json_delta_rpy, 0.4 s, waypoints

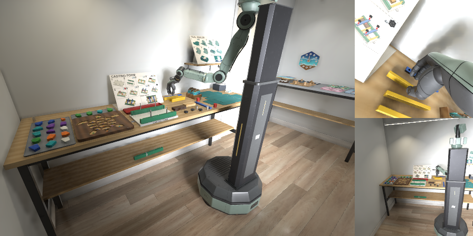R 609 283 61, 4 0 -100, 100 1 4, 31, tips 20 31 148, 31 81 150, 8 81 149, -13 48 80. Base. Camera -778 1113 488, 77 -50 -39, -54 -84 1

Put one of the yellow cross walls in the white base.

{"arm": {"position": {"x": 0.1, "y": 0.2, "z": -16.4}, "grip": 0.20, "thumb": {"thumb_x": 0.0, "thumb_y": 4.0, "thumb_z": 0.0}, "index": {"index_x": 0.0, "index_y": -4.0, "index_z": 0.0}, "middle": {"middle_x": 0.0, "middle_y": -4.0, "middle_z": 0.0}, "ring": {"ring_x": 0.0, "ring_y": 0.0, "ring_z": 0.1}}}
